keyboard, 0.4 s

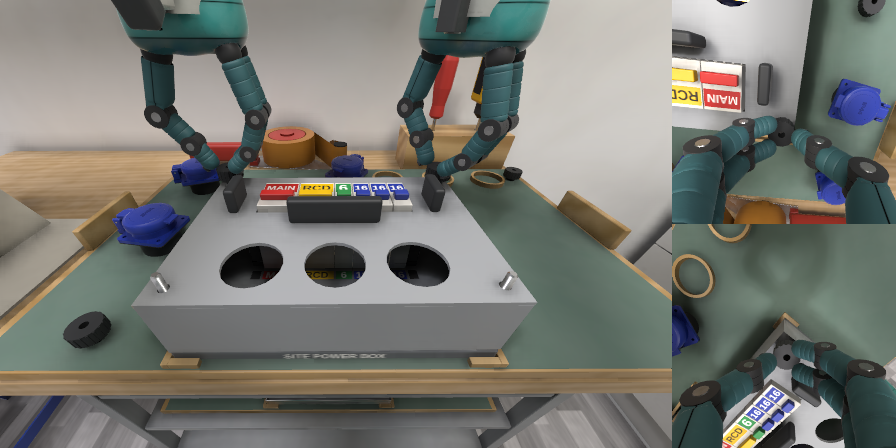R 108 101 253, -1 100 0, 68 1 -73, 12, tips 0 -15 146, 12 15 147, -12 14 146. L -116 100 250, -1 100 0, -100 -1 -6, 12, tips 0 15 146, 12 -14 147, -12 -14 146. Base. Head 0 37. Camera 216, 0 60 80, 100 0 0

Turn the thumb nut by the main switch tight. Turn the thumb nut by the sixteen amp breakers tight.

R> d2 f2 w1 e45 L> f5 w1 e21 x1
